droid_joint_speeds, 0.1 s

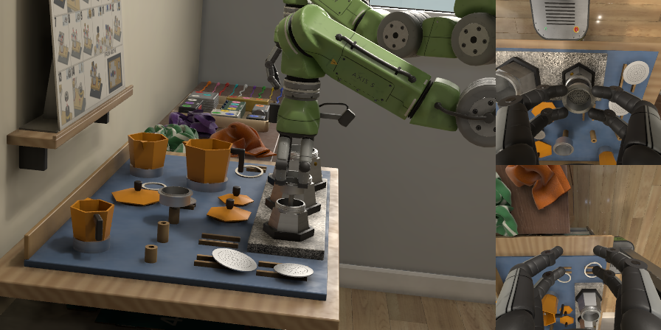R joints 35 -18 91 42 113 156 -102, 417 -432 1020, 0 1 -100, -100 -1 0, 45, tips 19 -30 147, 18 31 146, -18 30 147, -18 -30 146. L joints -10 -45 79 80 118 150 38, 375 145 946, 0 0 -100, 1 100 0, 31, tips 18 25 130, 18 -22 130, -18 -22 130, -18 22 130. Torso joints 761. Base. Camera 344 1445 1329, 8 -96 -26, -99 -10 8

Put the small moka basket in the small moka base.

[0.01, -0.01, 0.00, 0.01, 0.00, 0.00, 0.00, 0.64, 0.000, 0.000, 0.000, 0.000, 0.000, 0.000, 0.000, 0.000, 0.000, 0.000, 0.000, 0.000, -0.01, 0.07, -0.18, 0.07, 0.10, -0.12, 0.11, 0.77, 0.000, 0.000, 0.000, 0.000, 0.000, 0.000, 0.000, 0.000, 0.000, 0.000, 0.000, 0.000, 0.001, 0.000, 0.000, 0.00]
